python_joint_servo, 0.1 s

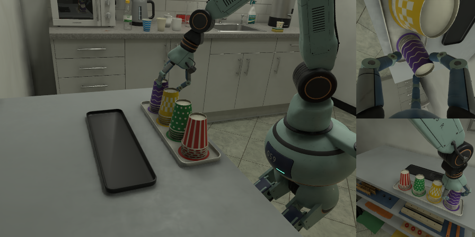R joints 32 2 120 15 25 -14, 398 -244 958, 37 -20 -91, 80 -44 42, 65, tips 0 -42 146, 34 22 146, -33 21 146. Torso joints 181. Base. Camera 756 667 1306, -37 -82 -44, -92 38 7
arm.servo_j([0.559, 0.032, 2.097, 0.260, 0.431, -0.237])
arm.gripper.move(0.065)
arm.move_thumb(0.000, -0.042, 0.146)
arm.move_index(0.034, 0.022, 0.146)
arm.move_middle(-0.033, 0.021, 0.146)
torso.move(0.181)
base.move(0.000, 0.000, 0.000)

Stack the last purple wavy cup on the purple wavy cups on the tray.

arm.servo_j([0.559, 0.031, 2.096, 0.260, 0.433, -0.238])
arm.gripper.move(0.068)
arm.move_index(0.037, 0.021, 0.147)
arm.move_middle(-0.036, 0.021, 0.146)
